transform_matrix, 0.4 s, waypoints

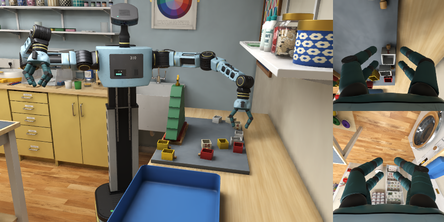R 424 -440 1181, 40 -13 -91, 30 95 0, 22, tips 18 -19 131, 19 20 131, -19 19 131, -19 -19 131. L 563 500 953, 18 -13 -97, 56 83 0, 48, tips 19 32 131, 19 -32 131, -19 -32 131, -19 32 131. Base. Camera 1660 -269 1417, -91 30 -30, 31 95 2
right matrix: -0.867 0.297 0.399 0.424 0.270 0.955 -0.126 -0.440 -0.419 -0.001 -0.908 1.181; gripper: 0.022; thumb: 0.018 -0.019 0.131; index: 0.019 0.020 0.131; middle: -0.019 0.019 0.131; ring: -0.019 -0.019 0.131
left matrix: -0.806 0.562 0.184 0.563 0.547 0.827 -0.129 0.500 -0.225 -0.004 -0.974 0.953; gripper: 0.048; thumb: 0.019 0.032 0.131; index: 0.019 -0.032 0.131; middle: -0.019 -0.032 0.131; ring: -0.019 0.032 0.131
base: 0.000 0.000 0.000

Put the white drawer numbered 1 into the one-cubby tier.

right matrix: -0.867 0.297 0.399 0.424 0.270 0.955 -0.125 -0.440 -0.419 -0.001 -0.908 1.181; gripper: 0.023; ring: -0.019 -0.020 0.131
left matrix: -0.806 0.563 0.184 0.562 0.548 0.827 -0.129 0.499 -0.225 -0.004 -0.974 0.920
